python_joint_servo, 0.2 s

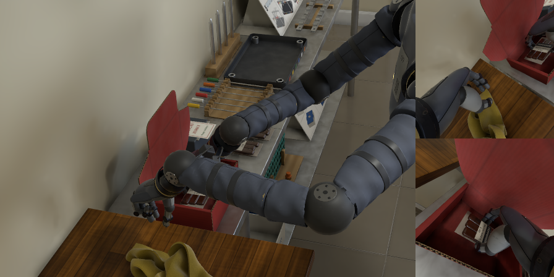R joints 47 -1 -60 70 6 -81 66, 611 40 49, 0 0 -100, 98 -18 0, 55, tips 15 13 125, 24 83 125, 7 84 126, -11 43 56, -22 41 51. L joints 70 52 -73 79 82 -52 -7, 650 289 168, 0 0 -100, -86 51 0, 23, tips 15 -28 124, 24 -65 126, 6 -65 125, -10 -40 67, -22 -39 60. Torso joints 743. Camera 293 1419 1182, 16 -81 -57, -99 -15 -7
right.servo_j([0.821, -0.013, -1.049, 1.215, 0.097, -1.413, 1.158])
right.gripper.move(0.055)
right.move_thumb(0.015, 0.013, 0.125)
right.move_index(0.024, 0.083, 0.125)
right.move_middle(0.007, 0.084, 0.126)
right.move_ring(-0.011, 0.043, 0.056)
right.move_little(-0.022, 0.041, 0.051)
left.servo_j([1.224, 0.899, -1.273, 1.375, 1.425, -0.906, -0.115])
left.gripper.move(0.023)
left.move_thumb(0.015, -0.028, 0.124)
left.move_index(0.024, -0.065, 0.126)
left.move_middle(0.006, -0.065, 0.125)
left.move_ring(-0.010, -0.040, 0.067)
left.move_little(-0.022, -0.039, 0.060)
torso.move(0.743)

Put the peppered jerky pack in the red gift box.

right.servo_j([0.796, -0.023, -1.058, 1.163, 0.072, -1.361, 1.179])
right.gripper.move(0.040)
right.move_thumb(0.016, 0.029, 0.123)
right.move_index(0.023, 0.075, 0.125)
right.move_middle(0.006, 0.076, 0.124)
right.move_little(-0.021, 0.042, 0.052)
left.servo_j([1.224, 0.899, -1.274, 1.376, 1.424, -0.906, -0.114])
left.move_thumb(0.015, -0.027, 0.124)
left.move_index(0.023, -0.066, 0.126)
left.move_little(-0.021, -0.040, 0.060)
